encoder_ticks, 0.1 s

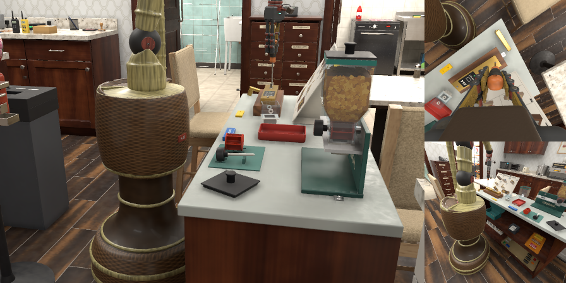R joints -48 10 22 86 1 62 -119, 413 436 1002, -1 1 -100, 23 97 1, 31. Torso joints 117. Base. Camera 1109 -1416 1241, -45 83 -33, 88 48 0
1498,2160,2293,3031,2057,2753,694,31,117,0,0,2048

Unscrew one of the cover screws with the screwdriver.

1495,2161,2296,3031,2048,2751,383,0,117,0,0,2048
